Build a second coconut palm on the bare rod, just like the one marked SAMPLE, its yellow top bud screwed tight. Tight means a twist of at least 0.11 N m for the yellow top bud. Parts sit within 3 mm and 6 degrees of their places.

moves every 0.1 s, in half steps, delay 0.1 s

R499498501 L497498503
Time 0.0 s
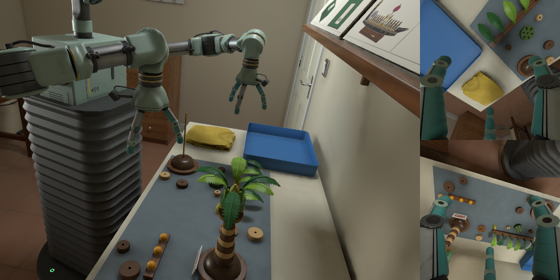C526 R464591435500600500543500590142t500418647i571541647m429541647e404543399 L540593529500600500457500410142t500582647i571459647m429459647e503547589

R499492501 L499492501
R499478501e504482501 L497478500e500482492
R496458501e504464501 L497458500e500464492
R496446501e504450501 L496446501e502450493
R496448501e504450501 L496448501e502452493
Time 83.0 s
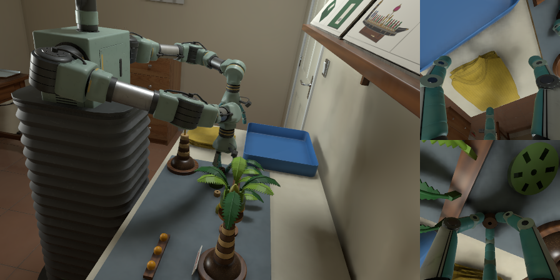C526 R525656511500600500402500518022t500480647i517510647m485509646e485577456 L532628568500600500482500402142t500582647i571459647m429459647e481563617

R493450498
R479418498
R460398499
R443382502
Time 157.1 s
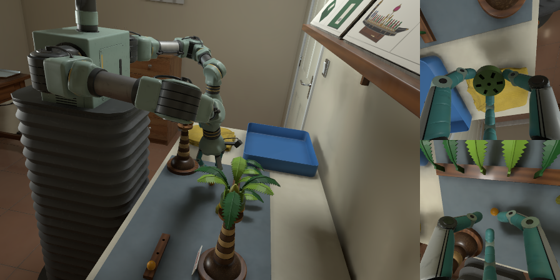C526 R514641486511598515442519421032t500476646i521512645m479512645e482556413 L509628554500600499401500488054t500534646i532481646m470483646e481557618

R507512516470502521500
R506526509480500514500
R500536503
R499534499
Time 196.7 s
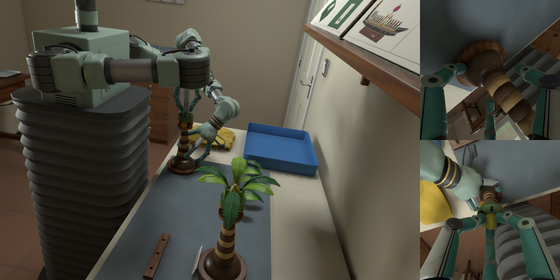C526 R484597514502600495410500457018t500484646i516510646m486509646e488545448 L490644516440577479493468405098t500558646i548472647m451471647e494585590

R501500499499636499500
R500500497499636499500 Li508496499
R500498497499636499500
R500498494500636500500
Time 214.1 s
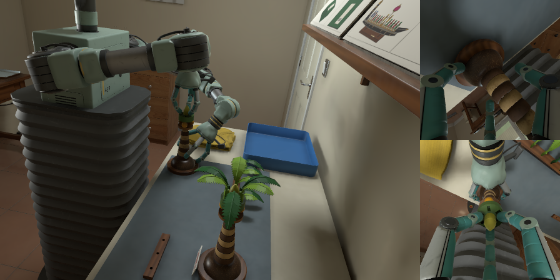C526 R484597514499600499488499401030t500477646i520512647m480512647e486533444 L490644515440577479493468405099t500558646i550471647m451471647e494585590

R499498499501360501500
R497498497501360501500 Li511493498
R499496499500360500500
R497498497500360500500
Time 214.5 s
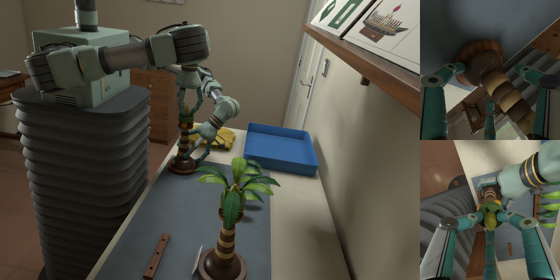C526 R484597514500600499568500426030t500477646i520512647m480512647e485529445 L490644515440577479493468405099t500558646i550471647m451471647e494585590

R497498500500360500500
R496498499500360500500e497490500
R497498500500360500500
R499498499500360500500
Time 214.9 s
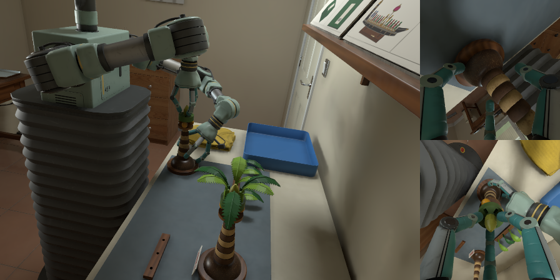C526 R484597514501600499600499503030t500477646i520512647m480512647e484525446 L490644515440577479493468406099t500558646i550471647m451471647e494585590

R499498499500368500500t500505500i496497500m505497500
R497498497500384500500
R497498497500416500500i496497500
R499496499500454500500t500502499i496498498m504498498
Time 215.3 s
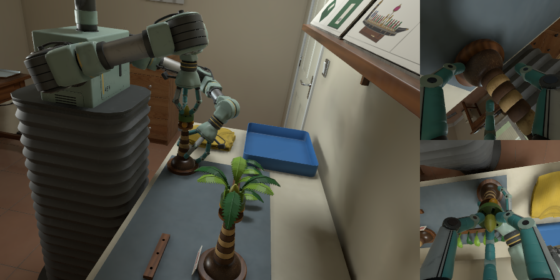C526 R484597514501600500569499572022t500481646i517509647m484509647e483522446 L490644515440577479493468406099t500558646i550471647m451471647e494585590

Rt500503499i495498498m506497497
R497498500
Ri496498498
hold
R496498499500516500500i497498499
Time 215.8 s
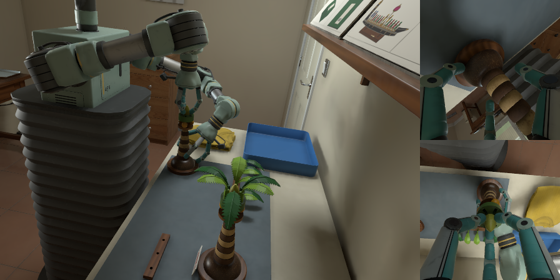C526 R485597514501600500559500581019t500483646i515508646m484508647e483522446 L490644515440577479493468405099t500558646i550471647m451471647e494585590

R497498497500546500500
R499498499500582500500i497499499 Li512494498
R499498499500612500500i496499499
R499498499500630500500i495500498e507522496
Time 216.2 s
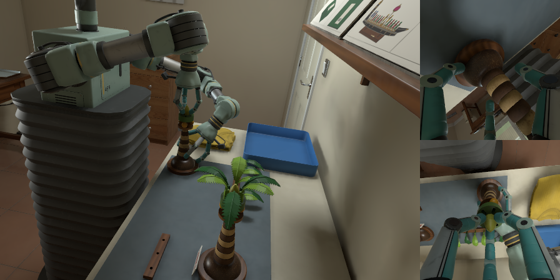C526 R485597514501600500576500565019t500483646i516507646m485509647e483522446 L490644515440577479493468406099t500558646i550471647m451471647e494585590

R497498497501638499500m504496498
R497498497501640499500t500502499m505496498
R497498497500640500500t500503499i494500498
R497498497500640500500
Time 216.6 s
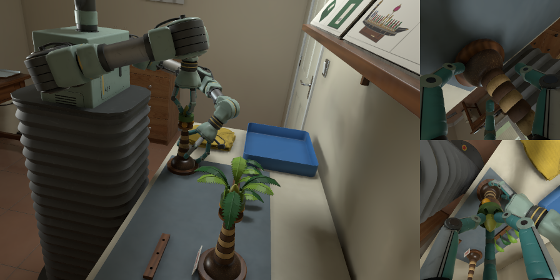C526 R485597514501600499599499489018t500483646i516508646m485509646e484525445 L489644515440577479493468405099t500558646i550471646m451471647e494585590

R497498497500640500500
R497498497500640500500i493500498e509528494
R497498497500640500500m505496498 Li511493499
R497498497500642500500
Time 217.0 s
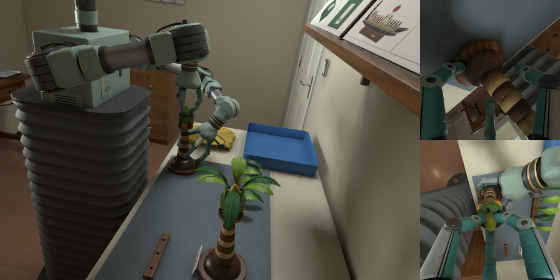C526 R485597514500600499557500418018t500483646i516508646m485508647e485528445 L489644515440577479493468406099t500558646i551471646m451471647e494585590

R497498497500642500500
R497498497500640500500
R497498497500640500500e507534496
R497498497499640499500t500502499i495501498m504497498
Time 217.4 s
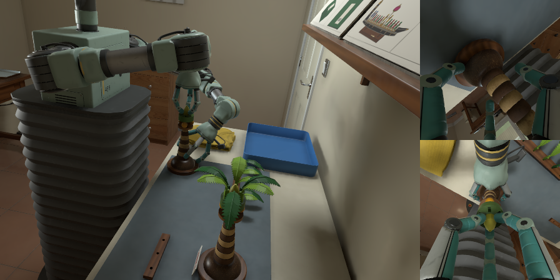C526 R485597514499600500474500404018t500483646i515508646m485508647e486533444 L489644515440577479493468406099t500558646i550471646m451471647e494585590

R496498499499640499500m504498498 Li511493500
R496498499500640500500
R496498499500640500500i496498499
R497498497500640500500t500504498e506542497
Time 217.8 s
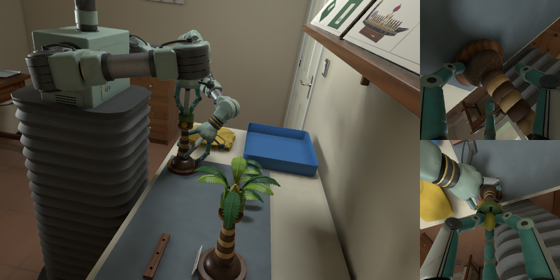C526 R484597514499600500410499457018t500482646i514510646m485508647e487539444 L489644515440577479493468406099t500558646i550471647m451471647e494585590

R497498497500640500500i497496499
R499498499500640500500t500505498m504497498
R497498497500640500500i498496498
R497498497500640500500
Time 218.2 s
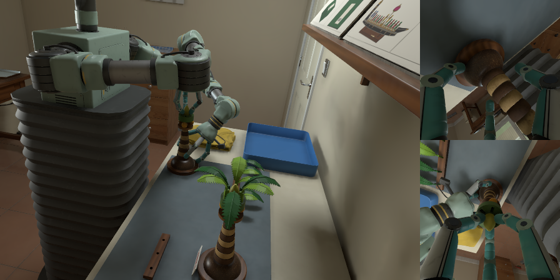C526 R484597514500600501408499540018t500482646i514509646m486508646e488546444 L490644515440577479493468406099t500558646i550471647m451471647e494585590

R497498497500640500500 Li511493498
R497498497500632500500e503540511
R496498499500616500500
R496498499500584500500t500502499i499498499m502498499
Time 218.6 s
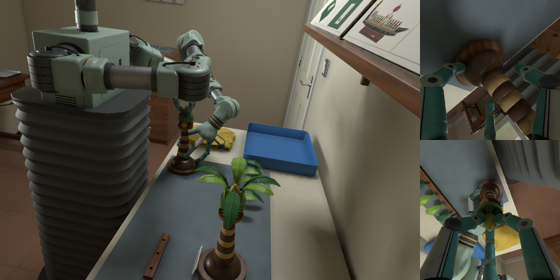C526 R485597514500600501470499595018t500482646i514509646m486508646e488552445 L490644515440577479493468406099t500558646i550471647m451471647e494585590

R496498499500546500500t500499500i499500500m500499500
Rt500498500i501501500m499501500 Li512492498
Rt500497500i502501500m497501500
Rt500497500i504502500m497502500
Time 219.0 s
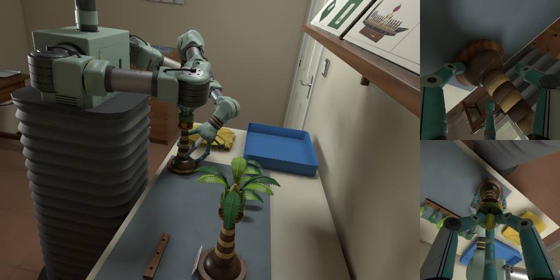C526 R484597514501600501507499600020t500481646i514510646m485509647e488556446 L489644515440577479493468406099t500558646i550471646m451471647e494585590

R499498499500500500500
Ri502501500
Ri502500500m498501500 Li511493499
R499498499500484500500t500499500
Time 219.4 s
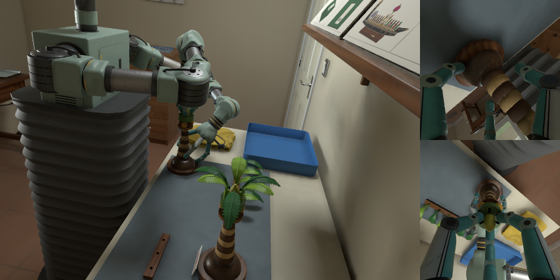C526 R484597514500600501507499600027t500478646i518512646m482511647e488556446 L489644515440577479493468406099t500558646i550471646m451471647e494585590

R499498499500454500500
R497498497500418500500i501500501
R499498499500388500500
R499496499500370500500
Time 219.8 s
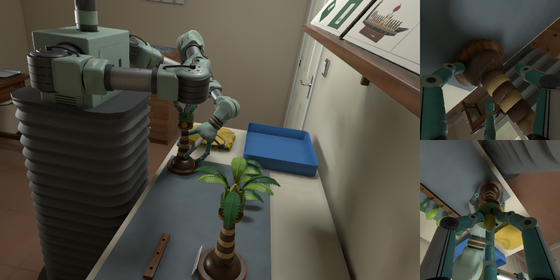C526 R484598514500600501475499597029t500477646i519512646m480511647e488553445 L489644515440577479493468406099t500558646i550471646m451471647e494585590

R499498499500362500500e499468490
R499498499501360499500
R499498499501360499500 Li511493500
R499498499500360500500
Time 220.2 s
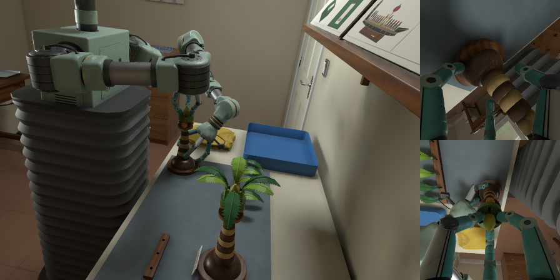C526 R485598514500600501411500546030t500477646i520512647m480511647e488547444 L489644515440577479493468406099t500558646i551471646m451471647e494585590

R497496497500360500500
R496496499500360500500
R497498497500360500500e494470500
R499498499500360500500
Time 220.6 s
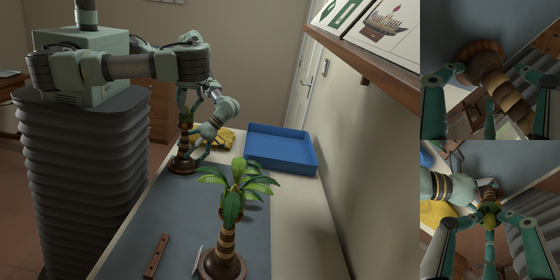C526 R484597514499600500407499463030t500477646i520512647m480511647e487539444 L490644515440577479493468406099t500558646i550471647m451471647e494585590

R499498499500360500500
R499496499500360500500 Li512492498
R497498500500360500500
R496498499500360500500
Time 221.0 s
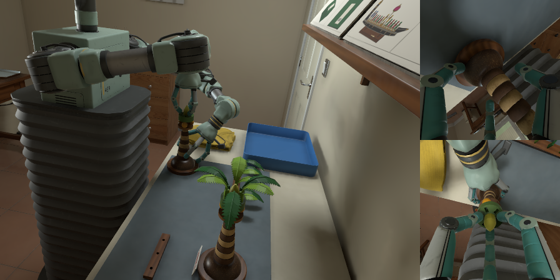C526 R485597514500600499467499405030t500477646i520512647m480511647e486534444 L490644515440577479493468405099t500558646i550471647m451471647e494585590

R499498499501360501500e496482501
R497498497500360500500
R499498499500360500500
R499498499500360500500
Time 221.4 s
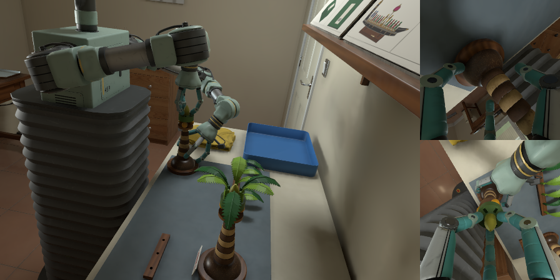C526 R484597514500600499550499414030t500477646i520512647m480511647e485529445 L489644515440577479493468406099t500558646i550471647m451471647e494585590

R499498499500360500500
R499496499500360500500e496488501 Li512493498
R496498499500360500500
R497498497500360500500
